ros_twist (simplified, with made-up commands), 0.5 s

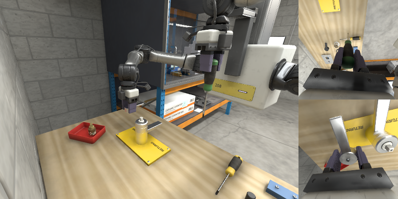R 541 -229 141, 0 0 -100, -11 99 0, 43. L 393 69 366, -1 2 -100, -99 12 1, 28. Base. Camera 804 343 426, -52 -78 -36, -84 55 2

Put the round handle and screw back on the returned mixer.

right_twist: {linear: {x: -0.016, y: 0.180, z: 0.021}, angular: {x: -0.01, y: 0.01, z: -0.04}}
right_gripper: {position: 0.033}
left_twist: {linear: {x: 0.000, y: 0.000, z: 0.000}, angular: {x: 0.00, y: 0.00, z: 0.00}}
left_gripper: {position: 0.000}
cmd_vel: {linear: {x: 0.000, y: 0.000}, angular: {z: 0.000}}
